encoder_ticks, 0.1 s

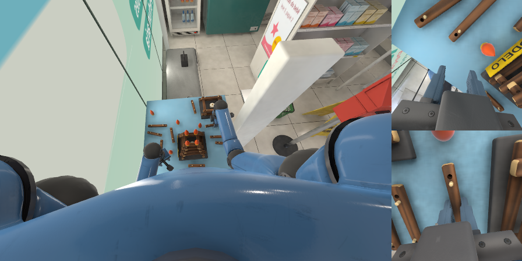R joints -3 12 79 0 -90 -90, 508 -196 15, 0 0 -100, 100 5 0, 17. L joints -17 -26 128 0 -102 47, 265 161 84, 0 0 -100, 50 -86 0, 42. Torso joints 756. Base. Camera 90 -7 860, 41 -5 -91, -11 -99 0
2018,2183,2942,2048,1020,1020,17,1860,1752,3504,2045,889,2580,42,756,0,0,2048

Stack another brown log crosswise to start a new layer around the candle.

2019,2189,2950,2048,1004,1041,0,1860,1752,3503,2045,890,2580,42,756,0,0,2048
